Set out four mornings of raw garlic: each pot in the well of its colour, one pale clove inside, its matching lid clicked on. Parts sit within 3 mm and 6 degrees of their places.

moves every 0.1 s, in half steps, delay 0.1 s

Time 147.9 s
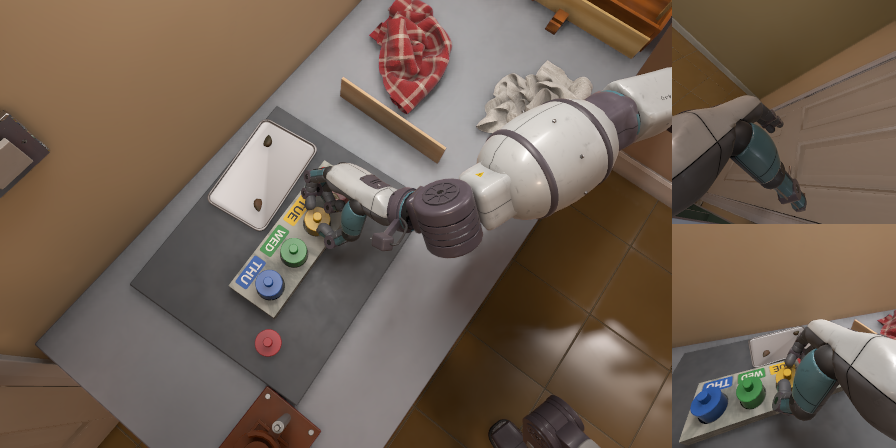C572 R498700318447582479459496591014t524534633i526583635m509554591e642656355 L433607178414518548537457582119t521514652i530370654m506370654e519621073

R490454477500480500500m500500501e502468501
R481454450500472500500e488464499
R472468425500466500500e469474494
R467488413501464498500e461490492
R464502410500464500500e453498489
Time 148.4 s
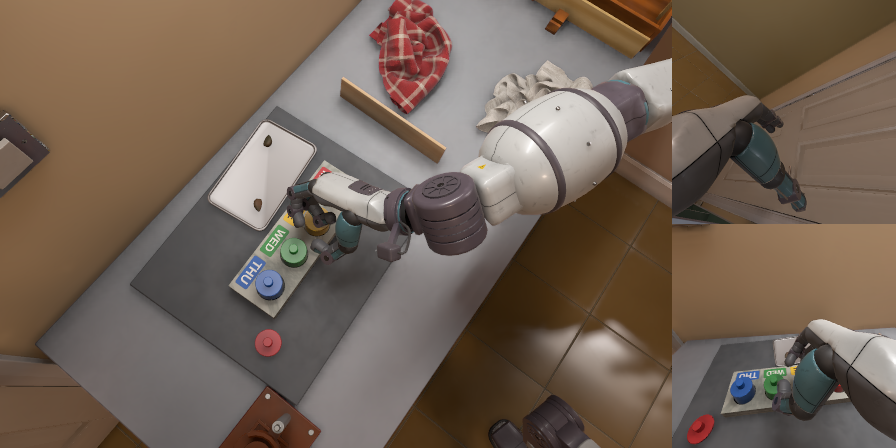C572 R494692306453583469440496580014t524534633i526582635m509554592e639649355 L433607178414518548537457582119t521514652i530370654m506370654e519621073

R465506409500464500500e450500486
R466508407500464500500e448500485
R466508407500464500500e447500484
R466518410498464499500e444504481
R470534415498464499500e445512480
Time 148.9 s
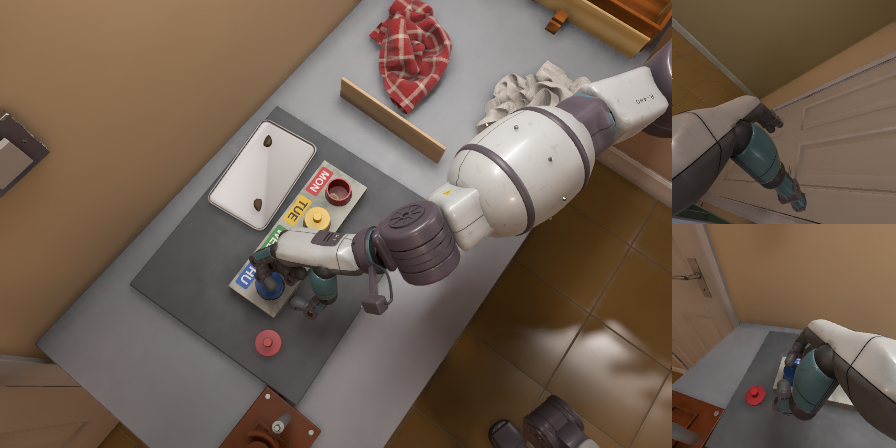C572 R486693281466583456418496557014t524534633i526582635m509554592e626648351 L433607178414518548537457582119t521514652i530370654m506370654e519621074

R473544433500466500500e460518484
R485550460499474502500e477522490
R494540485499482502500e491520495
R500526497e496514499
R500506500
